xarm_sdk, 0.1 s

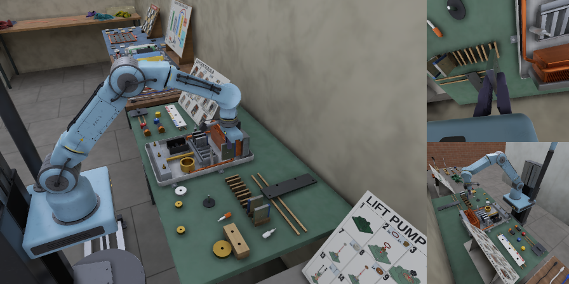R 641 -83 184, -1 0 -100, 1 100 0, 9. Base. Camera 284 -844 772, 30 77 -57, 92 -38 -3
arm.set_servo_cartesian([641.0, -83.1, 184.5, 179.8, -0.3, 179.4])
arm.set_gripper_position(104)
base.move(0.0, 0.0, 0.0)

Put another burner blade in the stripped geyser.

arm.set_servo_cartesian([633.7, -19.7, 196.5, 179.7, -0.5, 179.5])
arm.set_gripper_position(0)
